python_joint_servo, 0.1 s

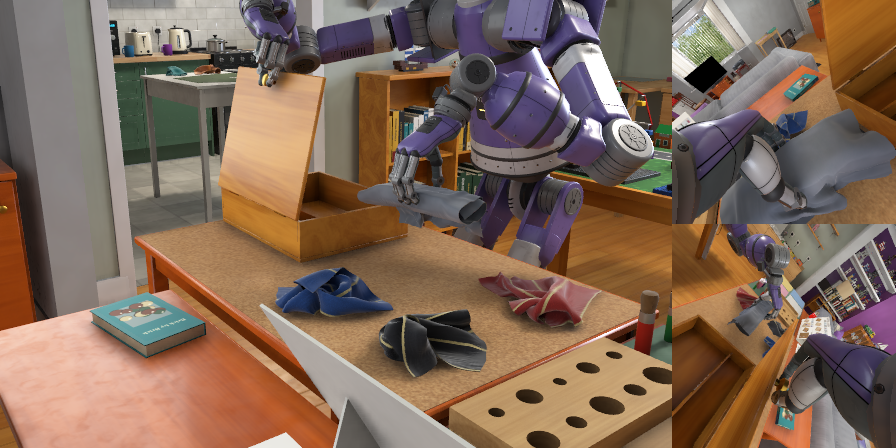R joints 94 37 -43 91 90 -88 -47, 545 -113 1115, 25 0 -97, 0 100 0, 7, tips 17 31 124, 16 61 125, 7 45 63, -10 43 55. L joints 35 44 -13 132 32 -91 34, 442 231 938, 0 0 -100, -100 3 0, 60, tips 17 2 124, 21 -74 125, 4 -72 126, -13 -70 122. Torso joints 454. Base. Camera 1199 1093 1239, -54 -79 -30, -83 56 -1
right.servo_j([1.647, 0.639, -0.756, 1.590, 1.576, -1.540, -0.824])
right.gripper.move(0.007)
right.move_thumb(0.017, 0.031, 0.124)
right.move_index(0.016, 0.061, 0.125)
right.move_middle(0.007, 0.045, 0.063)
right.move_ring(-0.010, 0.043, 0.055)
left.servo_j([0.619, 0.773, -0.228, 2.301, 0.564, -1.581, 0.598])
left.gripper.move(0.060)
left.move_thumb(0.017, 0.002, 0.124)
left.move_index(0.021, -0.074, 0.125)
left.move_middle(0.004, -0.072, 0.126)
left.move_ring(-0.013, -0.070, 0.122)
torso.move(0.454)
base.move(0.000, 0.000, 0.000)

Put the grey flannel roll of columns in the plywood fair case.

right.servo_j([1.656, 0.629, -0.759, 1.566, 1.572, -1.541, -0.835])
right.gripper.move(0.000)
right.move_thumb(0.021, 0.057, 0.114)
right.move_index(0.021, 0.034, 0.112)
right.move_ring(-0.010, 0.042, 0.056)
left.servo_j([0.621, 0.773, -0.228, 2.301, 0.566, -1.584, 0.598])
left.gripper.move(0.045)
left.move_thumb(0.016, -0.022, 0.124)
left.move_index(0.021, -0.062, 0.123)
left.move_middle(0.004, -0.065, 0.124)
left.move_ring(-0.013, -0.066, 0.121)
